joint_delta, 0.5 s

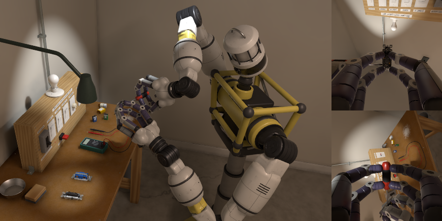R joints 148 0 -117 109 -76 104 138, 597 -149 1281, 52 -69 -50, -29 41 -87, 18, tips 30 -23 209, 29 21 209, -29 18 209, -29 -19 209. L joints 28 10 -25 123 -132 30 80, 716 -37 1273, 56 -74 37, 80 60 0, 11, tips 30 17 232, 29 -19 234, -29 -19 235, -29 21 234. Torso joints 614. Camera 935 1361 2171, -26 -81 -53, -96 26 8

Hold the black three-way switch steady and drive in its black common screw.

R498501500500501499499485t500515490i501476486m501481489r501521488 L500500500500500500500489t500478489i500537480m500542477r500460479
